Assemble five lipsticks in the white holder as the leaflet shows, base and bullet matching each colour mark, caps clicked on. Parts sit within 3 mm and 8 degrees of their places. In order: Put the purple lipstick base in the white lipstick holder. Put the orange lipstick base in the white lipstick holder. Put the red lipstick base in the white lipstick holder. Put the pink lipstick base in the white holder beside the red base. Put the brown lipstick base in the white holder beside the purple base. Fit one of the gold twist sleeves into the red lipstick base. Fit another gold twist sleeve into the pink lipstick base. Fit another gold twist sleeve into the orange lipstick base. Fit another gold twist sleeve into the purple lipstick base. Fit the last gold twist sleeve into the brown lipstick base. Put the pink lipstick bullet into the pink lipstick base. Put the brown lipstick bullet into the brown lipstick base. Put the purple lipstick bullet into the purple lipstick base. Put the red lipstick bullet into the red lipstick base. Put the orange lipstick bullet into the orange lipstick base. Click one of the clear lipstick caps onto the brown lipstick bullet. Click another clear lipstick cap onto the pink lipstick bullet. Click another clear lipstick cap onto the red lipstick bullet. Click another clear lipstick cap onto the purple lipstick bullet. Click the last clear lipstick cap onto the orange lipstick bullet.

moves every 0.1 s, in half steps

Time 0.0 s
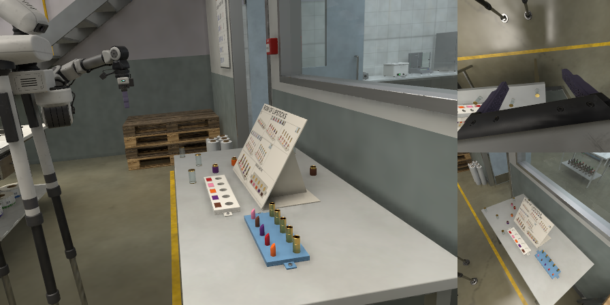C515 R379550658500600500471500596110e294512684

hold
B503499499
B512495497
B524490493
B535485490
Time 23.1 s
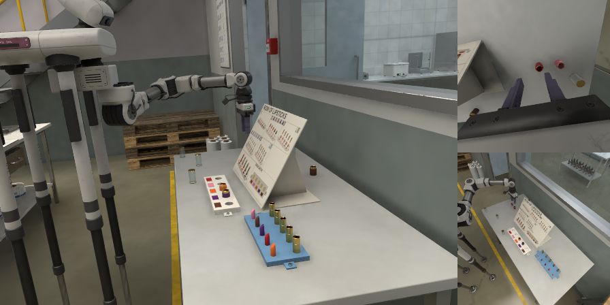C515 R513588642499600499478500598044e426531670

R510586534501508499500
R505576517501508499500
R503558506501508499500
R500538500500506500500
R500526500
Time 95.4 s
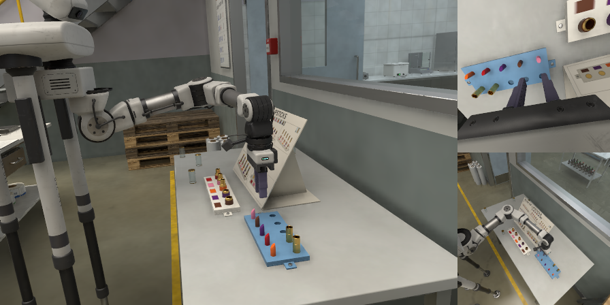C515 R516595474499600501484499599032e475530558

R546500402
R546504402
R544506406499500499500
R542508413
R532514434
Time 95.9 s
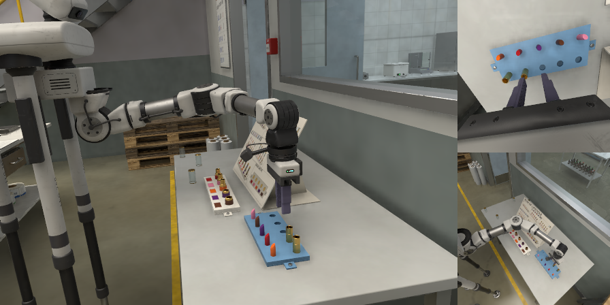C515 R527596449499600500484500599032e481533530

R522522456
R512524481
R506520495
R501512501
hold
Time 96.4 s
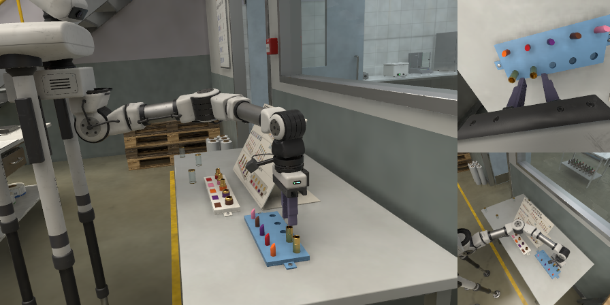C515 R529601445500600500484500599032e481537523

hold
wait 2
R500506500
R500514500
R499520499
R499520499
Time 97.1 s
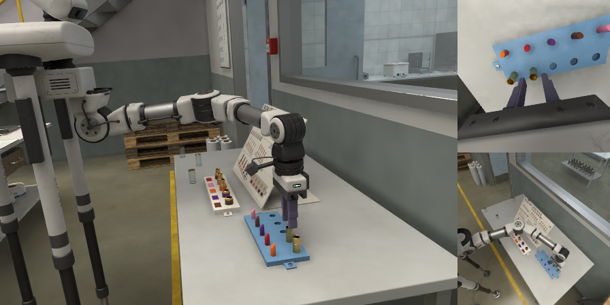C515 R529603445500600500484500599032e481538523

R500522500
R500522500
R500516500
R500508500
R500504500
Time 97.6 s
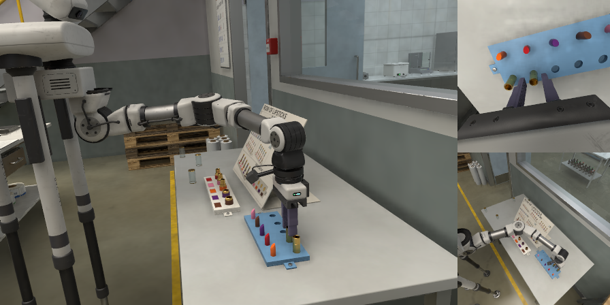C515 R529608445500600500484500599032e481540523

hold
R500500500500500500468
hold
hold
hold
hold
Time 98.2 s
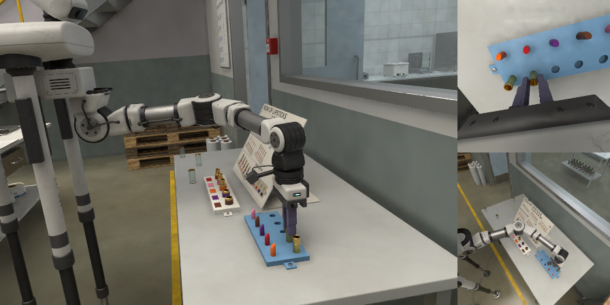C515 R528608445500600500484500599016e481540523

hold
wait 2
R500486500
R498472504
R489462521
R478462541
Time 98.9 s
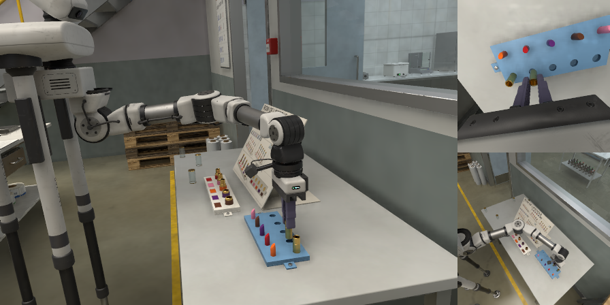C515 R528603447500600500484500599016e481538525

R467464565
R459470583
R453476591
R450482594
R451486595
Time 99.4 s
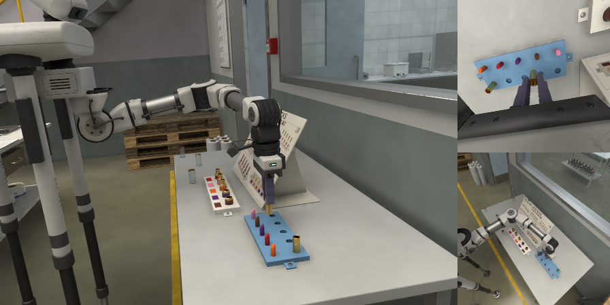C515 R517596468501600500484500599016e477531550

R451486595
R451488595
R451488595
R451490595
R451490595
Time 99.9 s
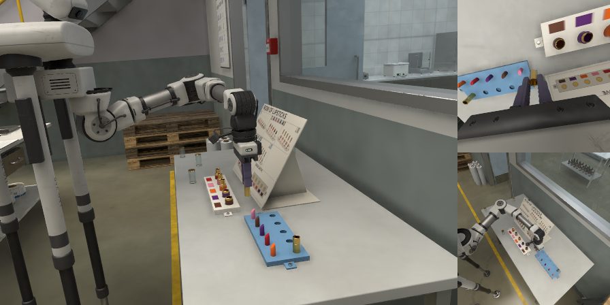C515 R506593490501600500484500599016e466527575

R451492595
R451496595
R453500591
R456506583
R466516563
